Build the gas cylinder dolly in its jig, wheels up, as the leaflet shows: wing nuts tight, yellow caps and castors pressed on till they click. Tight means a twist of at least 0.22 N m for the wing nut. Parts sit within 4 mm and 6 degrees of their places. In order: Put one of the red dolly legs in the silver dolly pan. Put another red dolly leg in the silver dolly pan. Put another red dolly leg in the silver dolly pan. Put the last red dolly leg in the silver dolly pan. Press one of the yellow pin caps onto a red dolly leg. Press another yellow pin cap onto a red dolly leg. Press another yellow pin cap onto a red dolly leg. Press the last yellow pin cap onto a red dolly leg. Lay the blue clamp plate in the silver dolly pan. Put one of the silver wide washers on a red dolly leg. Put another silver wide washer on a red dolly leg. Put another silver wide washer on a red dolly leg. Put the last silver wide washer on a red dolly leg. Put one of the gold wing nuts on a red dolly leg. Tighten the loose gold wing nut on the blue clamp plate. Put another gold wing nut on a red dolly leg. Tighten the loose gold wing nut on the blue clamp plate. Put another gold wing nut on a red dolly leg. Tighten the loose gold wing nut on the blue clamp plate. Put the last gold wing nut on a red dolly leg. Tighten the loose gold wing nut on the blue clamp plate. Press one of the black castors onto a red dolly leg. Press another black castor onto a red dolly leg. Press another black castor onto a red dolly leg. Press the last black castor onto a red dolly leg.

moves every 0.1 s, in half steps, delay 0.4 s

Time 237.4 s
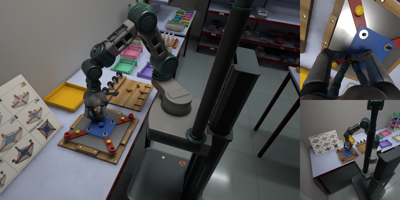C539 R452672429500600500440500420032t500472658i520500658m500522658r485500658e501562458

Rm500487494
R500498500500526500500t500507497i483500491m500492496r516500491
R499498502500568500500t500504498
R499498502500596500500t500504499i482500491m500492496r518500489e504506501
R499498502500606500500t500504498i480500489m500490495r521500487
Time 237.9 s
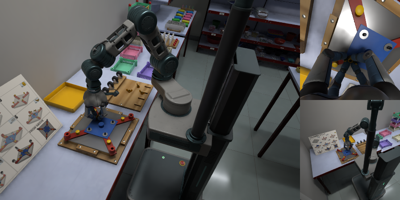C539 R452672429500600500440500420019t500477656i517500657m500515655r487500657e501562458

R500498500499606502500t500506497i478500487m500488494r523500485
R498500499500606500500i476500486m500487493r524500485
R500498500500606500500m500488494r523500486
R500498500500606500500t500505498m500489494r522500486
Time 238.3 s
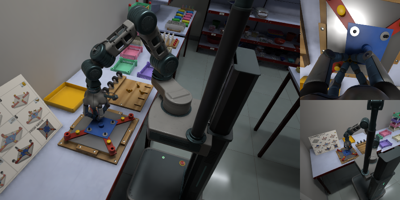C539 R452672429500600500414500450015t500480655i517500657m500514654r487500657e501562458

R499498497499606502500
R499498497499608502500m500490494e507502503
R499498497497608501500t500504498
R497498497498606499500r523500485
